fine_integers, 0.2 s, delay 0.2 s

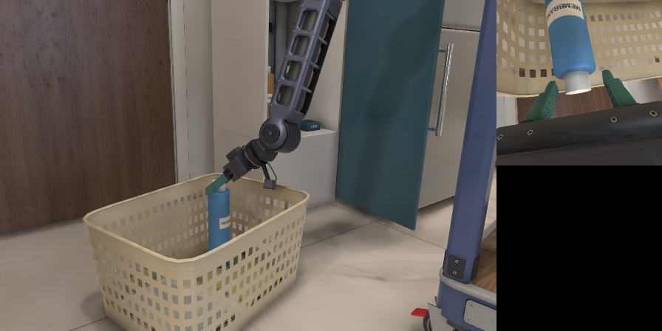R 831 400 249, 69 32 -65, -42 91 0, 68. Camera 60 1016 567, 70 -66 -26, -68 -73 1
83142,40002,24857,-4926,22358,2250,6802

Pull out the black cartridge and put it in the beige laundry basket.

81863,37402,29122,-4926,22357,2251,6802
